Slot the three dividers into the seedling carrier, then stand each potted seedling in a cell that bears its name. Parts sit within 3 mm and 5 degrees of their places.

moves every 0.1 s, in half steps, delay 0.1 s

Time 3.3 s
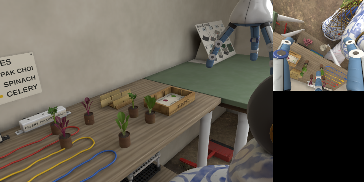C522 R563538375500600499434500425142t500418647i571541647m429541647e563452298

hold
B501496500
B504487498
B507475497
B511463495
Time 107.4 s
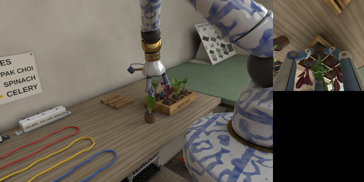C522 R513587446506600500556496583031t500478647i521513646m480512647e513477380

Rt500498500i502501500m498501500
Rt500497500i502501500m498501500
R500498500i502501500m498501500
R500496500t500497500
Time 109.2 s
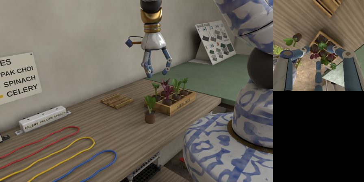C522 R511560438503600500568498573054t500465647i530518647m470518647e524464366

R477522412499540504500
R477528419499536504500
R479524430500530504500e504498450
R487516450501520503500
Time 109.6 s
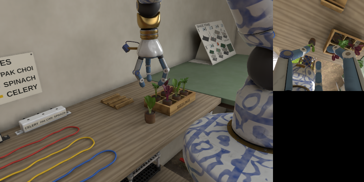C522 R506565421500600500585500553054t500465647i530518647m470518647e526462353

R492510469499512502500
R496506483
R497502490
hold
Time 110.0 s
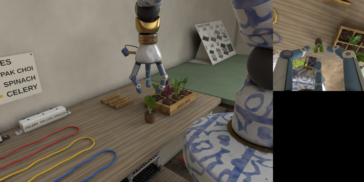C522 R505567416499600500588501548054t500465647i530518647m470518647e527462350

R500500500
hold
hold
R502510501
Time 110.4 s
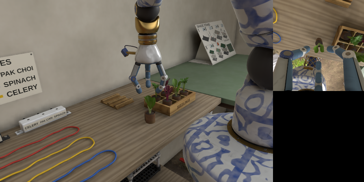C522 R505567416499600500588501548054t500465647i530518647m470518647e527462350

R504524501501500498500
R501546503
R500564500
R500572500
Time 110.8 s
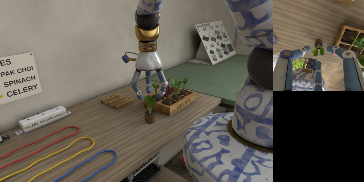C522 R505576416500600500588500548054t500465647i530518647m470518647e521465353

R500572500
R500556500
R500538500
R500522500
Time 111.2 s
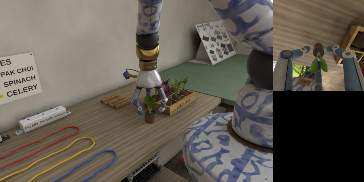C522 R505588416500600500588500548054t500465647i530518647m470518647e516469357

R500512500
hold
hold
hold
hold
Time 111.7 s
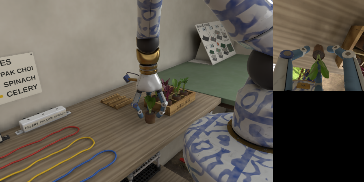C522 R506591416500600500588500548054t500465647i530518647m470518647e514471359

Rt500503500i497498500m503498500
Rt500509500i492495500m507496500
Rt500513500i489493500m511494500
Rt500512500i489494500m511494500
Rt500503499i496498499m504498499
Rt500505497i493496496m507496496
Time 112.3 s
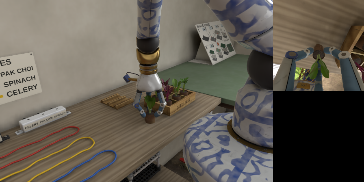C522 R505590416500600500588500548032t500477647i521512648m478513647e514471359

Rt500506496i491495495m508495495
Rt500506498m508495497
R500498500i493496497
R500488500500502500500
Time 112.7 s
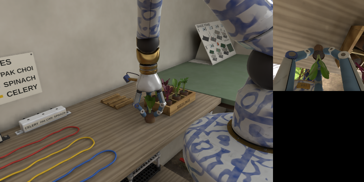C522 R505591416500600500588500548030t500477646i519511646m479512646e514471359

R502474501500504500500
R503452503498512499500e515488476
R502432505499520497500
R507416511499526497500
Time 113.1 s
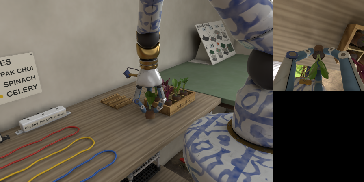C522 R506583417500600500591500542029t500478646i519511646m480511646e518468354

R513408522499530497500
R522408538496532499500
R529418554496534499500
R539438568499534497500
